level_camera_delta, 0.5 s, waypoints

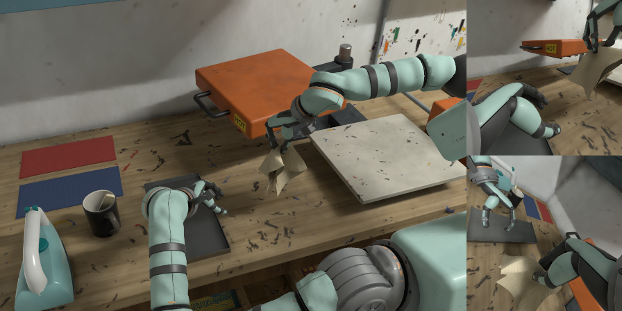R 100 625 835, 0 100 0, -84 0 54, 4, tips 12 27 104, 18 42 106, 4 43 105. L -35 723 752, 67 72 19, 22 5 -97, 41, tips 13 -12 105, 18 -66 106, 3 -66 105. Camera 832, -1 61 79, 100 1 0

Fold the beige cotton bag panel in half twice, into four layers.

R497488501500508500497t501502500i500499500m500499500 L506498498497490487499t500500500i500500500m500500500
